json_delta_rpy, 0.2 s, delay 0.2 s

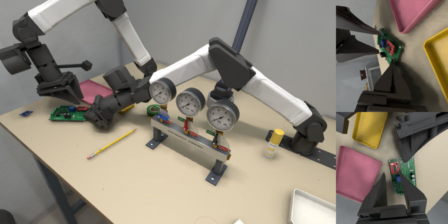R 356 -380 52, -14 19 -97, 79 61 0, 37. L 372 -334 17, 63 -61 -48, -28 39 -87, 0. Camera 673 207 436, -68 -45 -58, -58 81 4

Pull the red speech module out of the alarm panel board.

{"right": {"position": {"x": -0.1, "y": 5.4, "z": -11.0}, "rotation": {"roll": -1.0, "pitch": -0.9, "yaw": -0.3}}}
